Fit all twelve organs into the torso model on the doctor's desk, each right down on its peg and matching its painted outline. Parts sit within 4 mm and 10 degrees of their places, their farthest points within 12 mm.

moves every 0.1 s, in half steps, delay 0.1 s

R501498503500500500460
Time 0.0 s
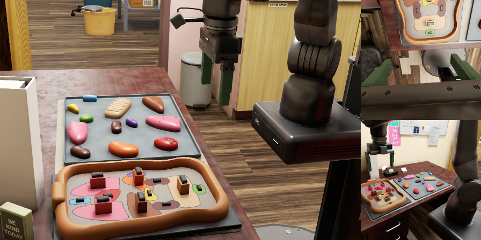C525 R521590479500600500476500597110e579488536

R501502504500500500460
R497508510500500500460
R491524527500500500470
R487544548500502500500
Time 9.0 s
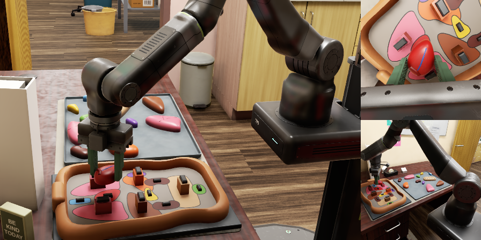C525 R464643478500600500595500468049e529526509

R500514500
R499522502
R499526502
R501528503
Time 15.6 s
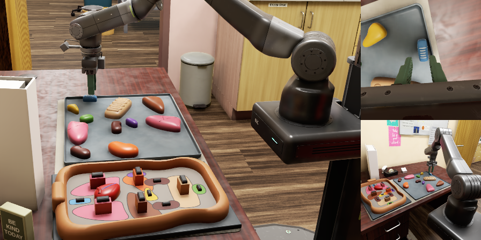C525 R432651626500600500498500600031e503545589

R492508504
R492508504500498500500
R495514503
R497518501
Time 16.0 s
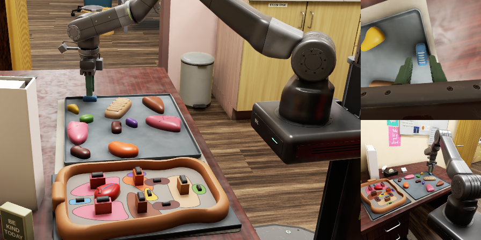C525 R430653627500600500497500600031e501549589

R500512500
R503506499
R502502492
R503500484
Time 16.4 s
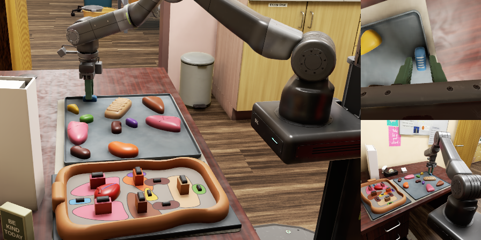C525 R429657627501600500497500600031e500551590

R504498476
R502498473
R502496475
R502496482
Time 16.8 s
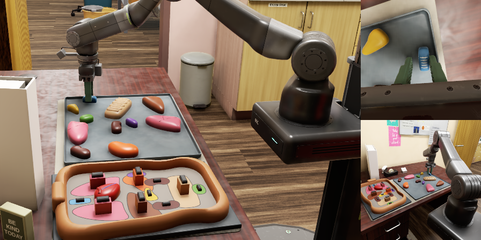C525 R430657623501600500497500600031e500550587

R502492494
R503488505
R502478507
R501472503
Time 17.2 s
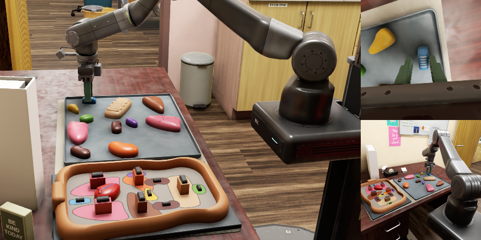C525 R430656621501600500497500600031e500548586

R503476499
R503484499
R503490499
hold
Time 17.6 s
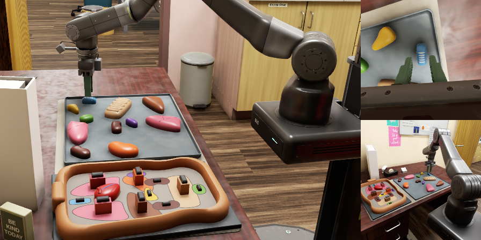C525 R430651622501600500497500600031e502546586

hold
hold
R502512501
R501526503501502503500
R499530502501504503500
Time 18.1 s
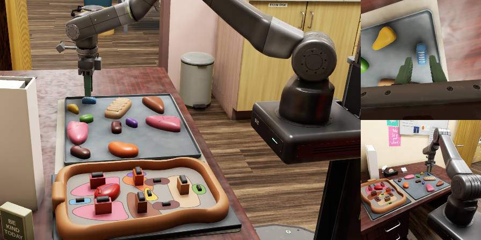C525 R430652622501600500497500600031e501546586

R502526501
R503520499
R503510499
hold
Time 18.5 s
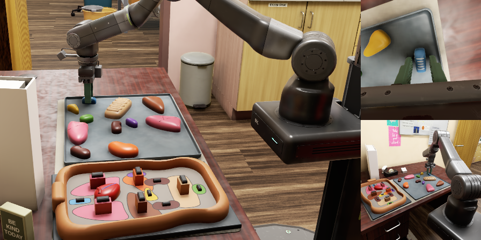C525 R430658622500600500498500600031e500550587

hold
R503498499500500500469
hold
hold
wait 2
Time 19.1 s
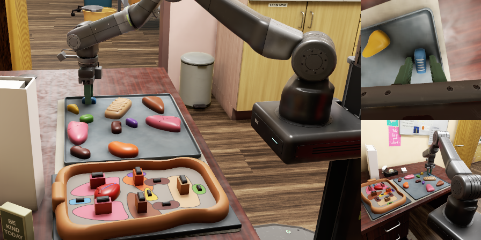C525 R430659622500600500498500600023e500550587

hold
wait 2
R500488500
R501474498
R503446499
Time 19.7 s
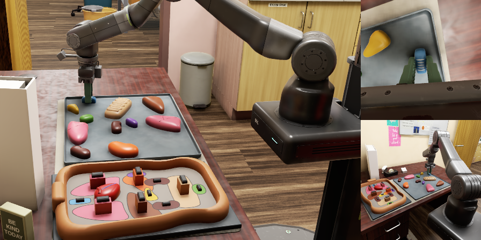C525 R429657622500600500498500600019e500550587

R503424497
R504426487
R505444470500498500500
R510468444
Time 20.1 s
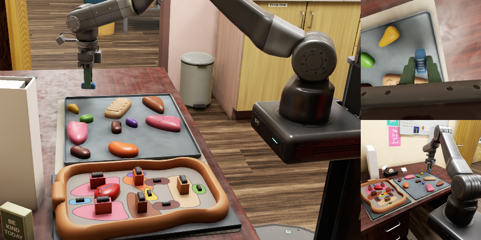C525 R430645621499600500498500600019e504542585

R512486418500496500500
R516496392500494500500
R519498376500494500500
R519498370500494500500
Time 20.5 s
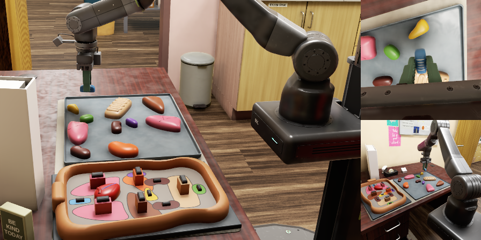C525 R432641601499600500495500600019e506534576

R520498368500494500500
R520498368498494499500
R520498368498494499500
R520498368500494500500
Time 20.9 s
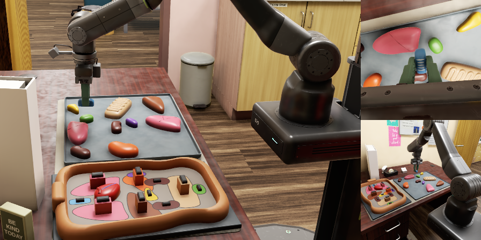C525 R436641572500600500490500600019e510527560

R520498368500494500500
R519498370498494499500
R521500370498494499500
R519498370500494500500
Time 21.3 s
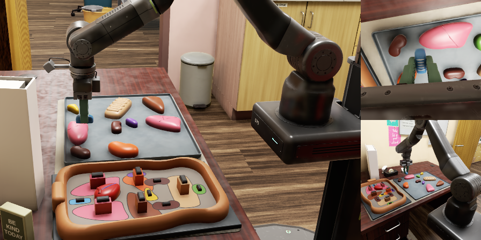C525 R440641543500600500486500599019e513525545

R519498370500494500500
R519498370498494499500
R519500370498494499500
R519500370499494502500
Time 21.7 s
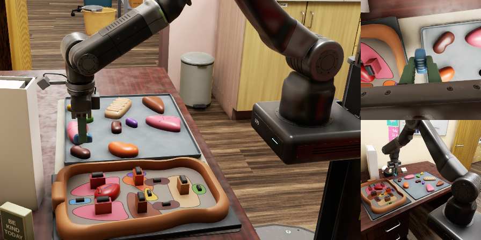C525 R444641514500600500481500598019e517526529

R519500370499494502500
R520502374498494499500
R517504383498496499500
R514506406500496500500
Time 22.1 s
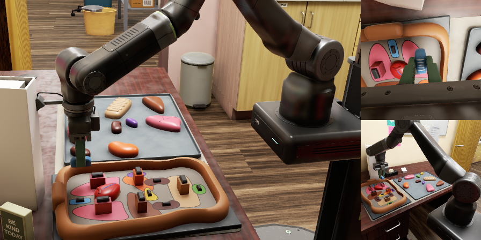C525 R448642486500600500477500597019e520531515

R510506430
R507504460497498501500
R504500482
hold
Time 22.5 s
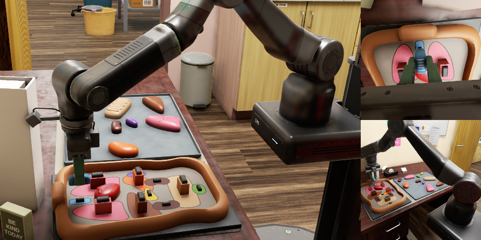C525 R450643472499600500475500597019e522536506

R502500501
hold
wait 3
R501498504
R500498506
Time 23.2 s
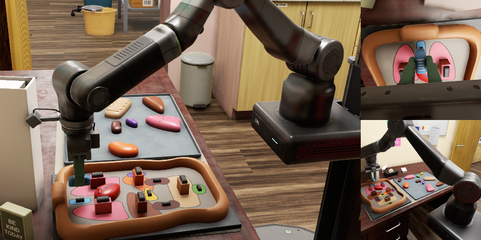C525 R450643472499600500475500597019e522537506

hold
hold
hold
R502506501
R502514501
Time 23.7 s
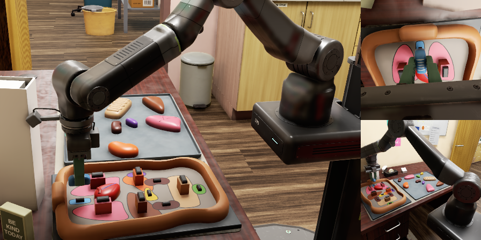C525 R450643472499600500475500597019e522536506

R500522500
R499526502
R501528503
R503526503
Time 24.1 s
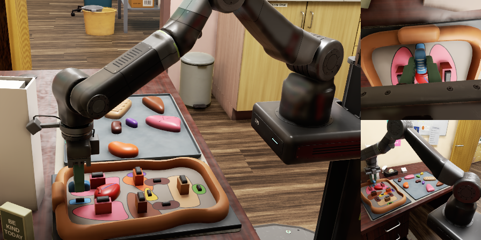C525 R449648472499600500475500597019e521539505

R502522501
R502520501
R501518503
R501516503
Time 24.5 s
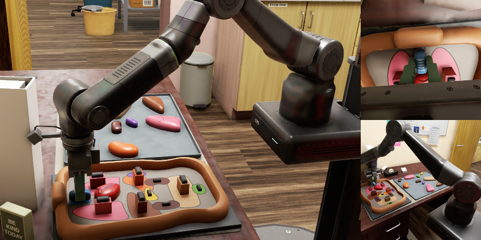C525 R450654472499600500475500597019e520542504

R501516503501500498500
R501516503
R501516503
hold
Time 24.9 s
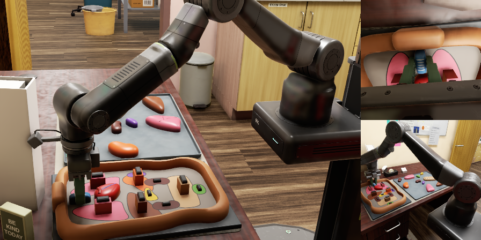C525 R450655472500600500475500597019e519544504

hold
R501508503
R501502503500500500511
R501500503
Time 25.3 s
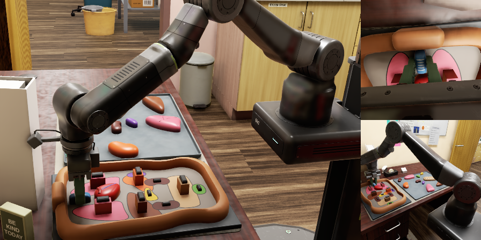C525 R450655472500600500475500597019e519544504

hold
hold
hold
hold
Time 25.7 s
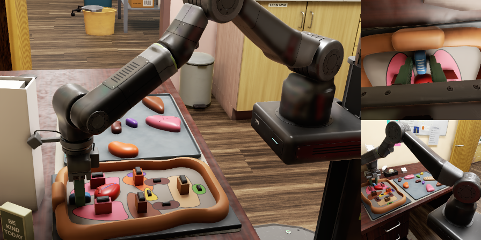C525 R449656472500600500475500597030e519544504

R503494503
R502484501
R502472501
R501450503
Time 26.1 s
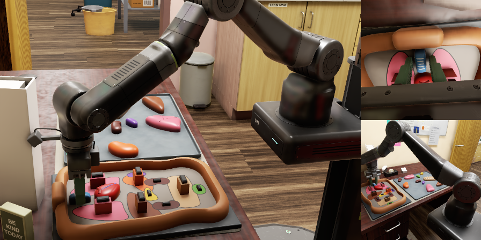C525 R450654472500600500475500597030e519543504

R501436504500498500536
R502446507
R503470516
R507486538500496500500
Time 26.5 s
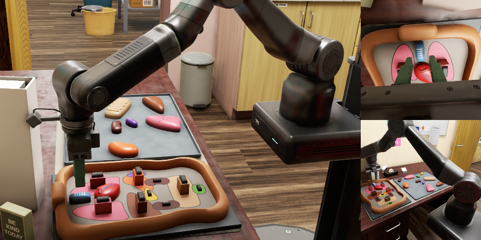C525 R450643473500600500474500597030e522537506

R511494563500490500500
R517496590500488500500
R521498610500486500500
R522498621500484500500
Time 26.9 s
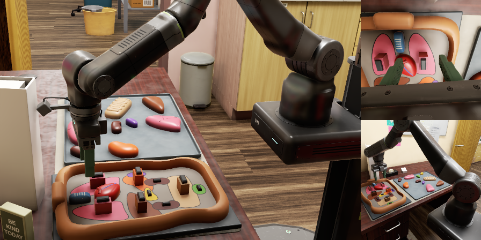C525 R452642488500600500467500595066e523529513

R523498623501482498500
R523498625501482498500
R523498625500482500500
R523498623502482501500
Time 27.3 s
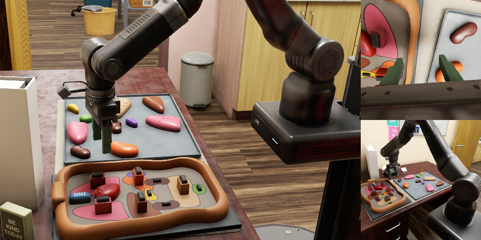C525 R457642512500600500456500590066e523520526

R523498623502484501500
R523498623500484500500
R523498623500482500500
R523502623502482501500
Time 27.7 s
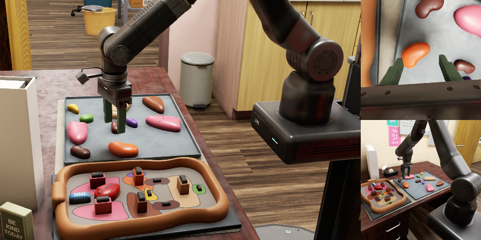C525 R461642539500600500445500584066e524514540

R523506623503484499500
R523516619501484498500
R521528612500484500500
R519532590502488501500
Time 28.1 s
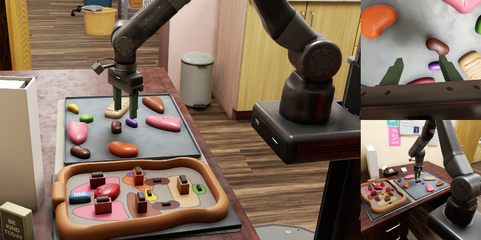C525 R467644569501600500433501575066e523513555

R515530566502490501500
R509520539
R506510519
R503502505
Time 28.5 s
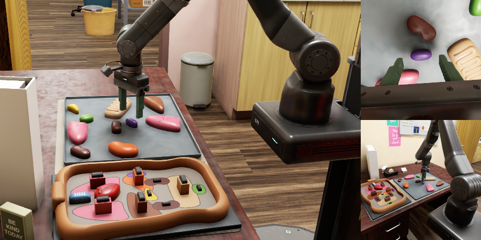C525 R469650582500600500429500570066e520516564

hold
hold
hold
R502498501500498500500
R502500501
